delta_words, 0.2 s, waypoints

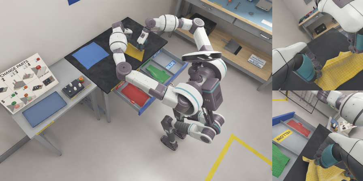R 128 1221 1252, -1 100 0, -66 -1 -75, 0, tips 19 50 154, 29 65 155, 5 56 152. L -2 1221 1352, 1 100 1, -61 1 -80, 0, tips 22 -40 152, 31 -57 153, 7 -54 151. Base. Camera 2158, 6 84 54, 100 -7 0

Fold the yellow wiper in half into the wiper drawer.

R left 2 up 13t505532486i500476490m501495497 L up 12 away 1 cw 1t503473491i498516492m500503497 B500500500
